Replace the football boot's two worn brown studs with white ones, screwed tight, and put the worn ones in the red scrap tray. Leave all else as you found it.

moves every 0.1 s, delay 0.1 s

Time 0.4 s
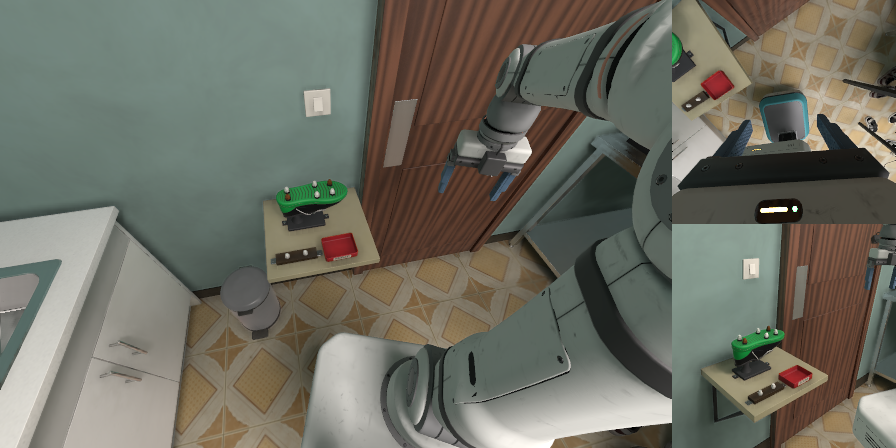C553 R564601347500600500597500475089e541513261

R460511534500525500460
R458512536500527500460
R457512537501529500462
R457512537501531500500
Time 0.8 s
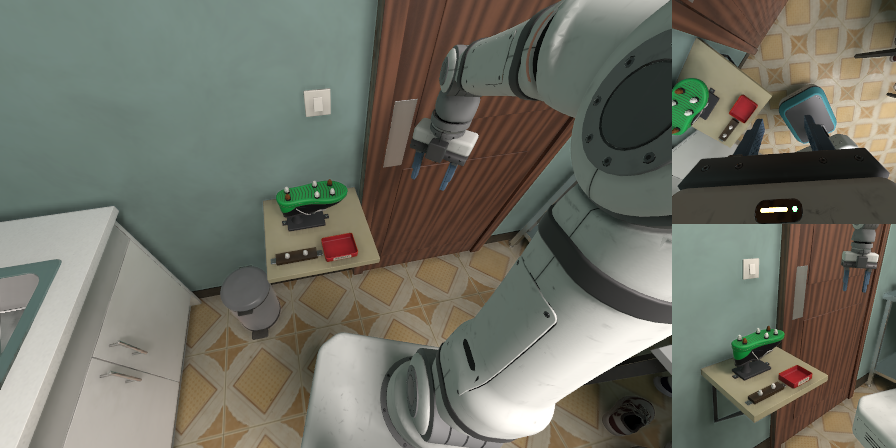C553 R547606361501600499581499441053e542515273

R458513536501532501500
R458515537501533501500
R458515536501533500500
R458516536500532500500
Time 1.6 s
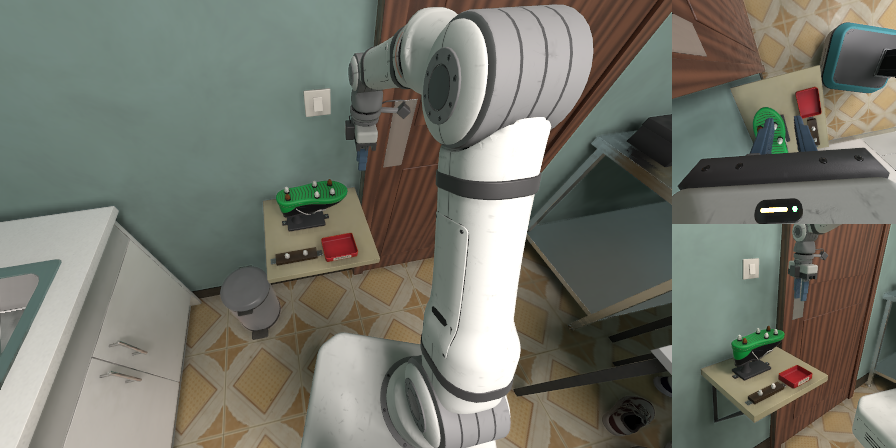C553 R511619391501600499501499400028e531526305

R462526534501523501500
R464530532501520500500
R472534525501514500500
R483536515
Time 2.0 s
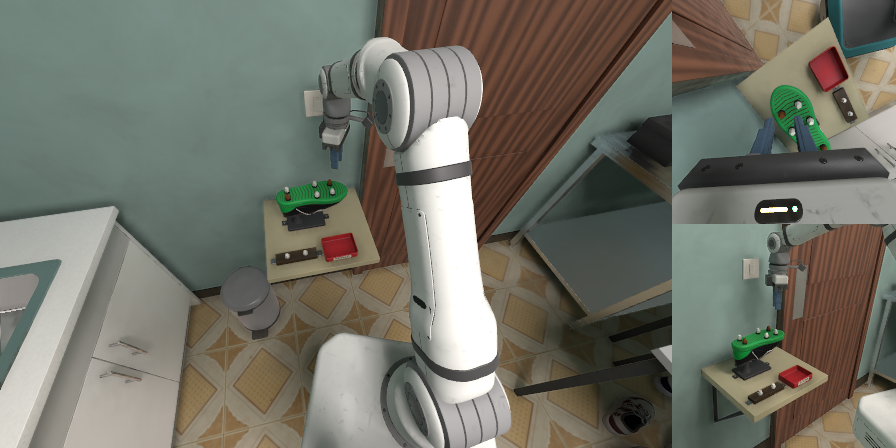C553 R495630404501600500469500405028e522538320

R493530507
R498520503
R500511501
hold
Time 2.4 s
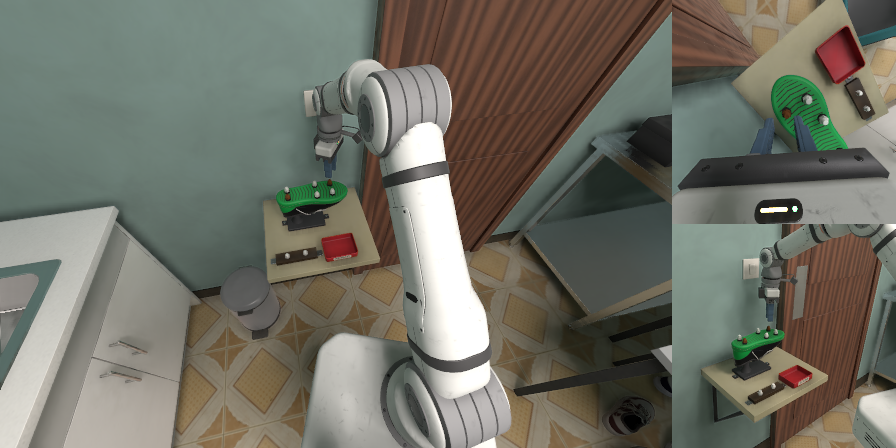C553 R491642407500600500467500406028e518545327

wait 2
R500500500
R500501499
R498505498
R497510497500499500500
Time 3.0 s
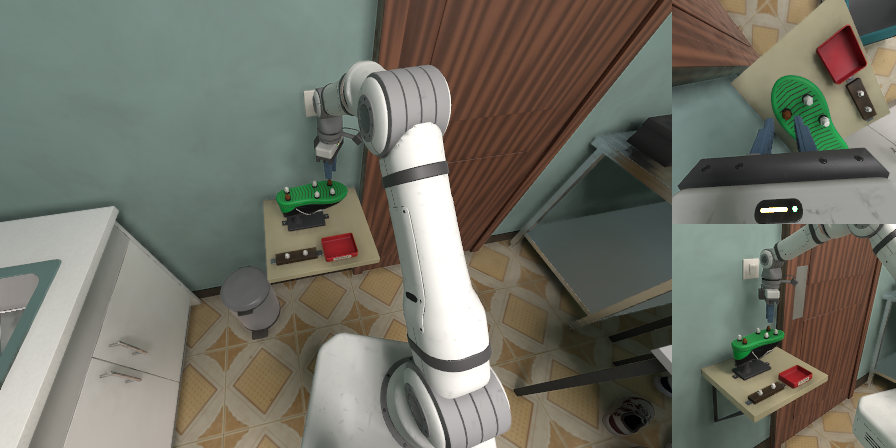C553 R492642407500600500467500406028e518545327

R497515497499498500500
R499516498
R500513500500499500500
R500508500
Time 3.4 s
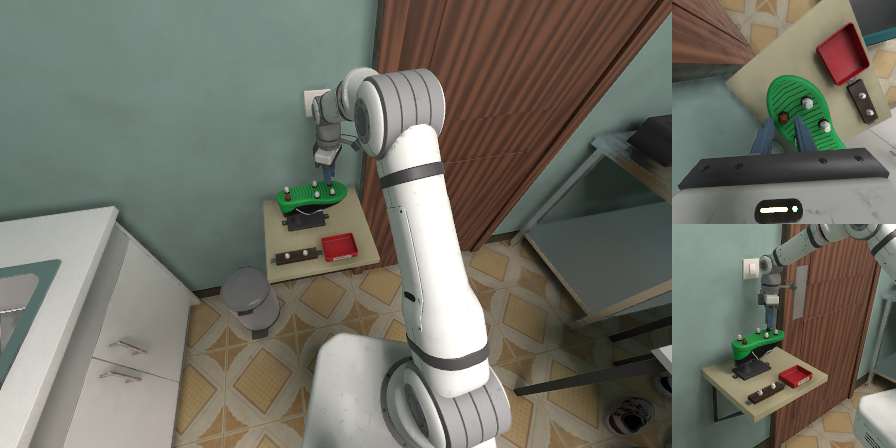C553 R491648406500600500469500405028e517547329

hold
hold
R500499500500500500478
R500500500
hold
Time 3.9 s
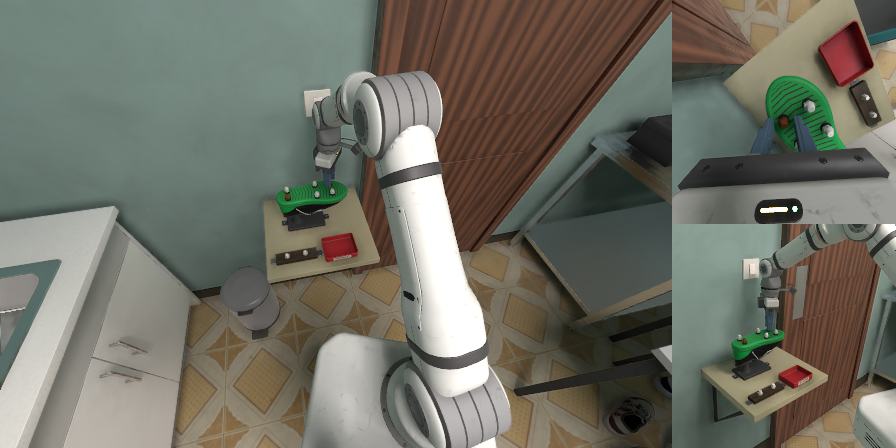C553 R491650406500600500469500405028e517548329

hold
hold
hold
hold
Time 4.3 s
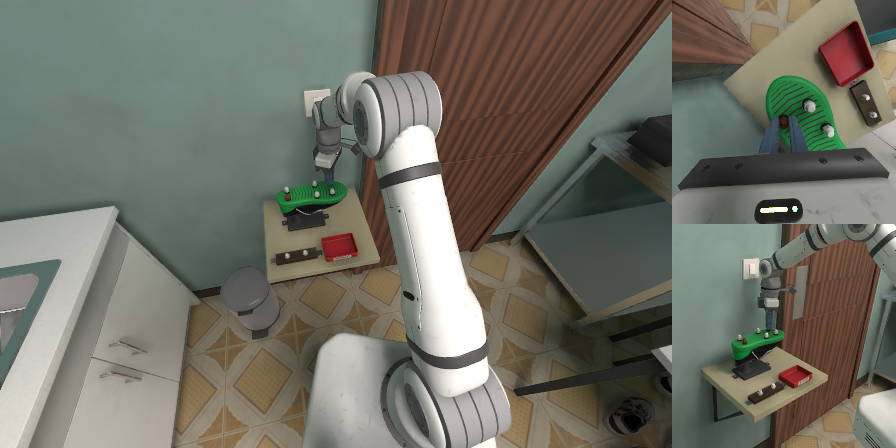C553 R491650406500600500469500405013e517548329

hold
R500500500500481500500
R500500500500461500500
R500500500500449501500
R500500499500445501500
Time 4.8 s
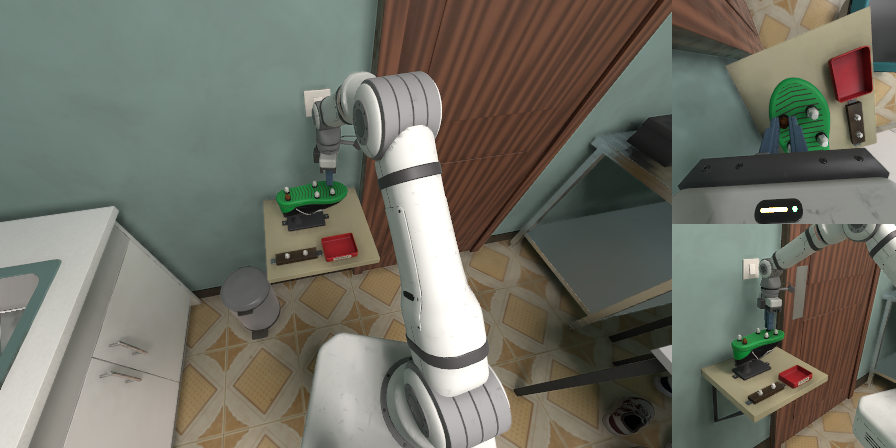C553 R491650406500600500505500400013e517548329

R500500499500443500500
R500500499500443500500
R500500499499444501500
R500500499499444501500
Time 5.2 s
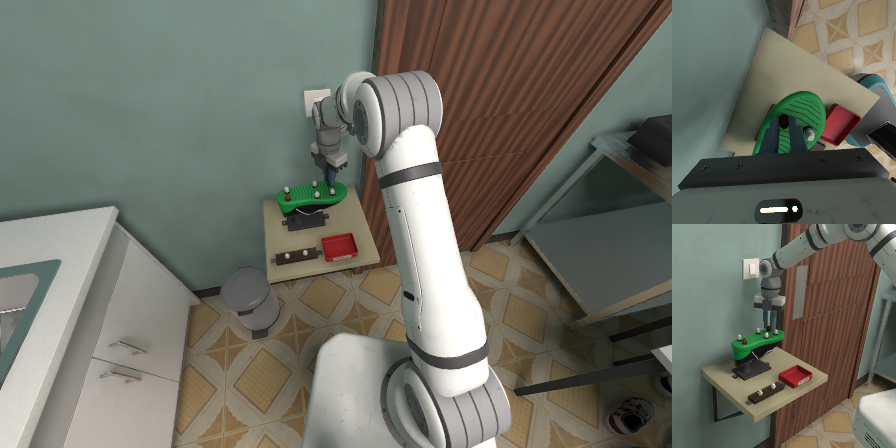C553 R491650406500600500577500437013e517548329

R500500499500443500500
R500500499500443500500
R500500499499443500500
R500500499499443500500
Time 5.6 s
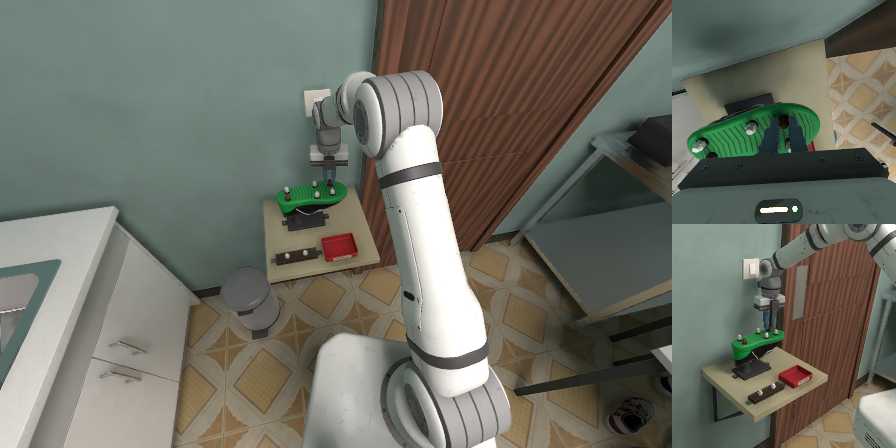C553 R490650406500600500599500515013e517547329

R500500499500444500500
R501500499500444500500
R501500499500443500500
R501500499500443500500
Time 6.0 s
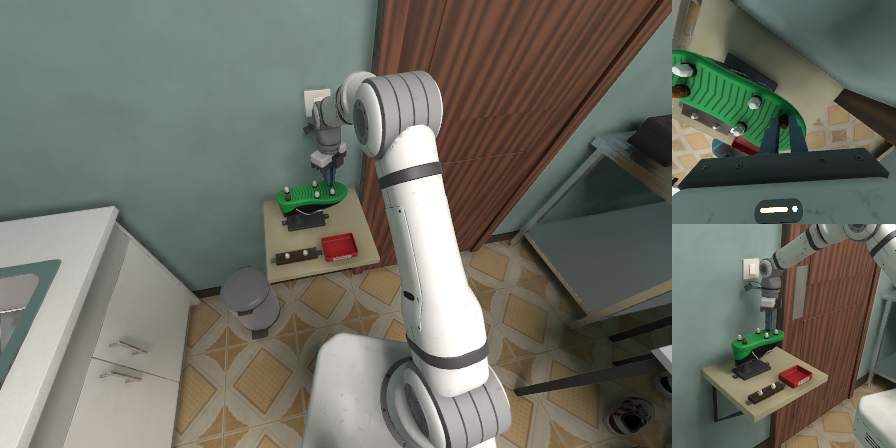C553 R491650406500600500556500583013e517548329

R501500499500443500500
R501500499499443500500
R501500499499444500500
R501500499500444500500
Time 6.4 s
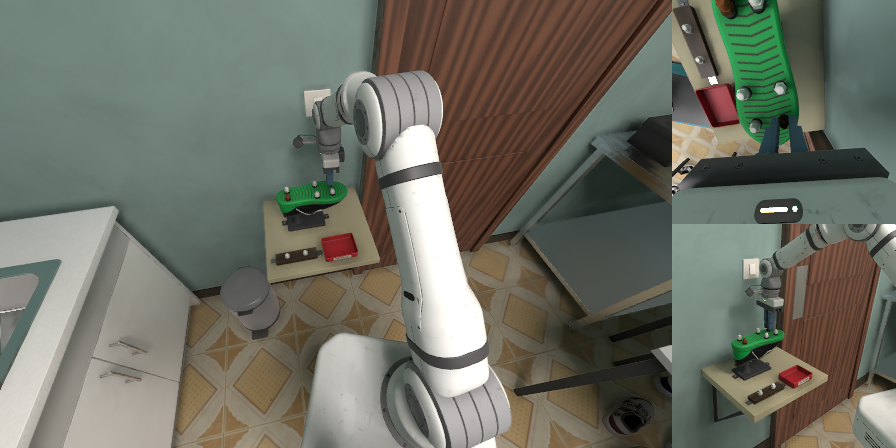C553 R491650406500600500476500597013e517548329

R500500499500447500500
R500500500500454500510
R500500500499472500508
R500500500500489500500
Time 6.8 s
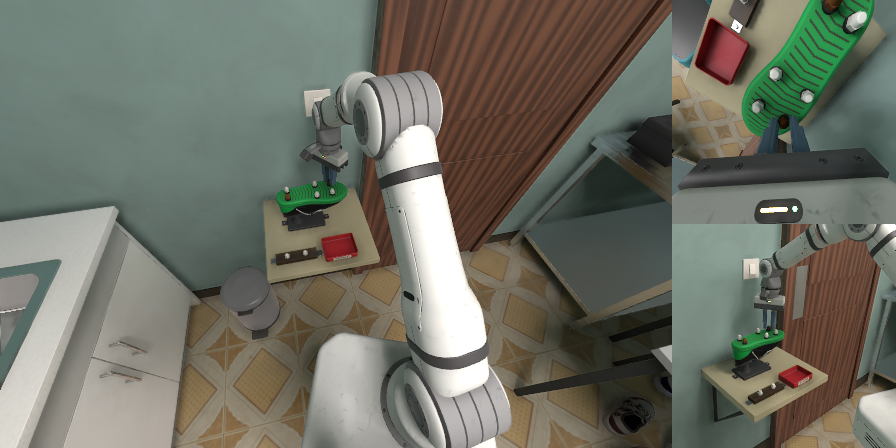C553 R490650406500600500418500558021e517548329

hold
hold
hold
hold
R500500499500516500500
